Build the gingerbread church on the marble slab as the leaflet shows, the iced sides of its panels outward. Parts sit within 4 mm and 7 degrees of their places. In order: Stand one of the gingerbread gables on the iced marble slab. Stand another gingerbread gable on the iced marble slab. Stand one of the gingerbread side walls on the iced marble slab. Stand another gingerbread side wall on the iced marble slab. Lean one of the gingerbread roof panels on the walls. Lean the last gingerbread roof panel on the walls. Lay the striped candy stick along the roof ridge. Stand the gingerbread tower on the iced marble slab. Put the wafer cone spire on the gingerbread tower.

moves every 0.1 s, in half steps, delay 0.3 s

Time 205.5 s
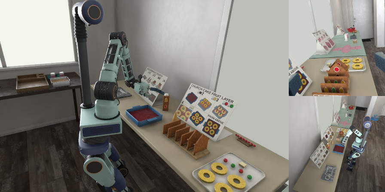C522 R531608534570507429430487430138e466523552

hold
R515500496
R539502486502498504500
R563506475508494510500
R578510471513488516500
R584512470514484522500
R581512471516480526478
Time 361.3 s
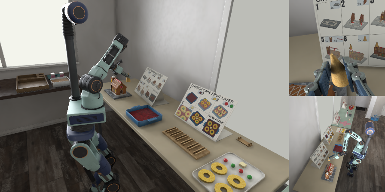C522 R462618682555558560573500432028e464531579

R425488577e453540550
R426490576503496499500e447546553
R426492576503498499500
R429496575
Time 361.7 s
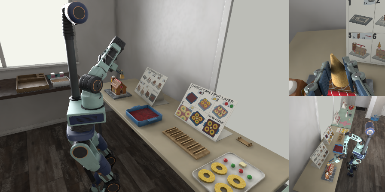C522 R445615698549558565579500439028e456538589

R432502570
R448510554
R466512535
R486508517
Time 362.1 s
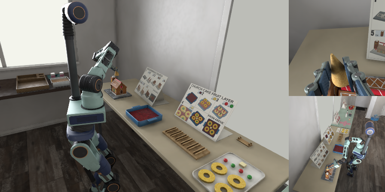C522 R429614714549558565580500440028e441550600

R497502505
hold
hold
R500502500
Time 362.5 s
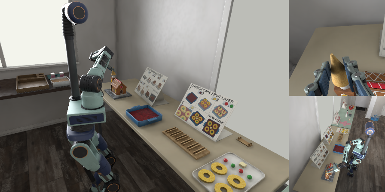C522 R423616720549558565580500440028e435555602

R501506498
R502508497
R503510495
R502510494
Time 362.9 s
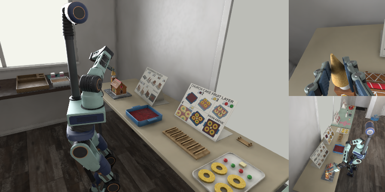C522 R423617720549558566580501440028e435555602

R501510496e506506502
R501510498e505508503
R500512500e502508504
R500508500
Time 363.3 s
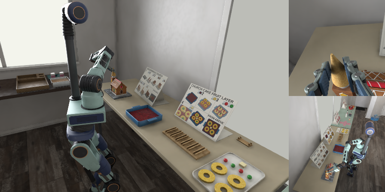C522 R423619719549557566580501440028e436555602

R500506500
R500506500
R498506499
R498504499
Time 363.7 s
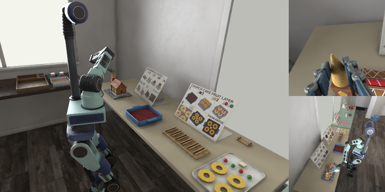C522 R423621719549557566580501440028e437556603

R500504500
R500504500
R500506500
R500506500
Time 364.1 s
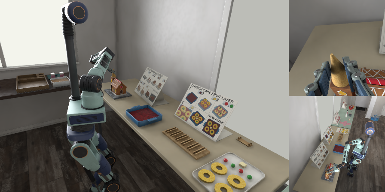C522 R423622719549557566580501440028e437557603

hold
hold
R500500500
hold
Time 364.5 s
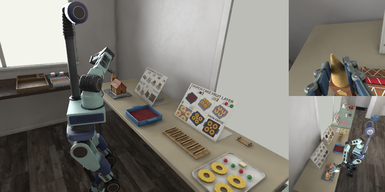C522 R423623719549558566580501440028e436557603

hold
R500500500500500500520
hold
hold
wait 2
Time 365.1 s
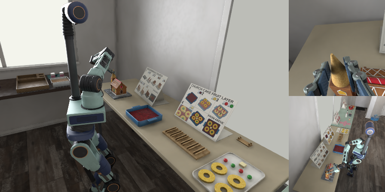C522 R423623719549558566580501440040e436557603

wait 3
R491480489500500500508
R483460476500500500516
R477440470
R478434473500500500515
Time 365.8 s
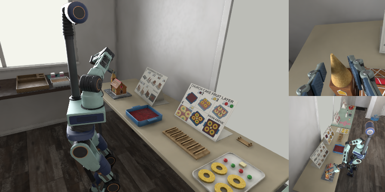C522 R423623719549558566580501440048e436556603

R481424475e498458482
R485420480498502499510e499464480
R489430485e497470483
R491448489e496478488
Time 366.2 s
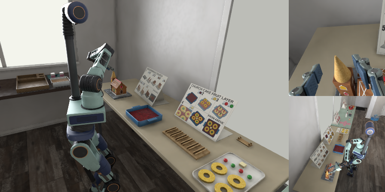C522 R418610713549557566580501440072e437546598

R496474495
hold
hold
hold
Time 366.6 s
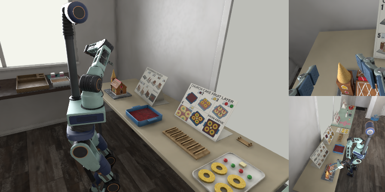C522 R416596710549558566580500440080e436541596

hold
hold
R500500500
hold
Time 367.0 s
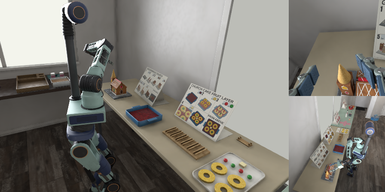C522 R416596710549558565580500440080e436541596

hold
hold
hold
hold
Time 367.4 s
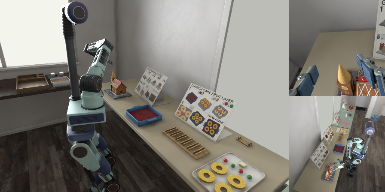C522 R416596710549558565580500440080e436541596

hold
hold
hold
hold
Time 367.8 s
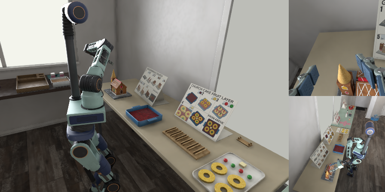C522 R416596710549558565580500440080e436541596

done
